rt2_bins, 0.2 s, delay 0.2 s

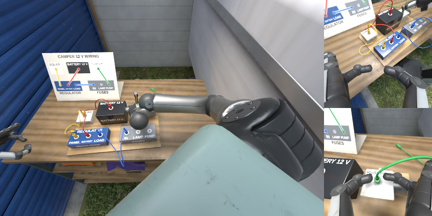R 552 -256 108, 73 -38 -57, -45 -89 1, 21, tips 0 -20 129, 23 103 129, 0 18 130, -23 102 129. L 625 210 180, 15 -71 -69, -98 -19 -2, 24, tips 0 22 129, 23 -99 133, 0 -20 131, -23 -103 129. Base. Head -41 52. Camera 111 -49 682, 46 -41 -79, -66 -75 0

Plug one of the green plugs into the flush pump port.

0 128 128 128 128 128 128 234 128 129 128 128 128 128 128 126 128 128 128 128 128 128 128 128 128 128 207 128 128 128 128 128 128 128 128 128 128 128 128 128 128 128 128 128
